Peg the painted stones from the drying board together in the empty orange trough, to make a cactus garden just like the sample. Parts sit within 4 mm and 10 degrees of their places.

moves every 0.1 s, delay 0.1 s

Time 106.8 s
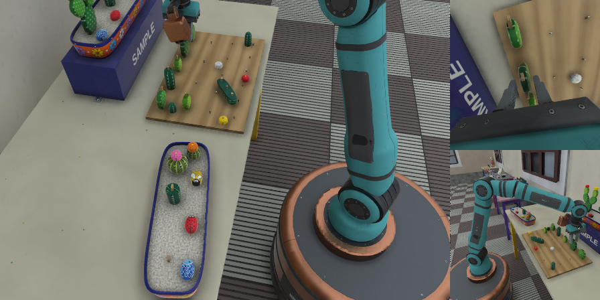C551 R468692520499600501598501481035

R501518499
R501508499
hold
hold
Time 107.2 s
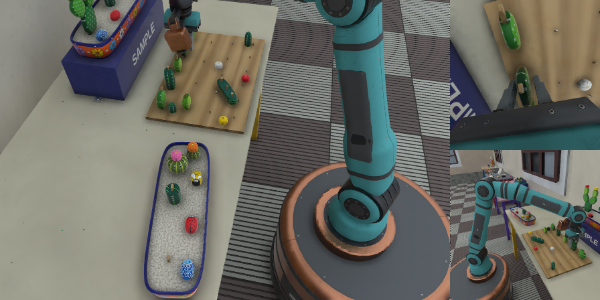C551 R468698520499600501598501481035

hold
R500498499500500500465
hold
hold
hold
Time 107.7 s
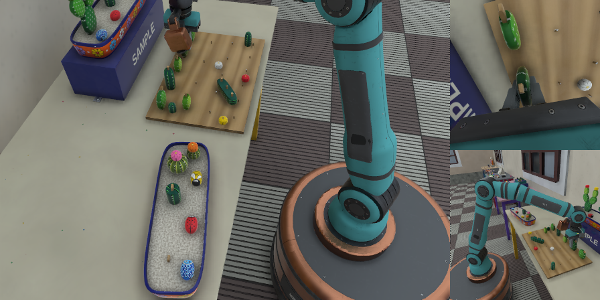C551 R468697520500600500598501481020

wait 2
R501488499
R501478498
R502466488
R502462475
R502465458500499500500
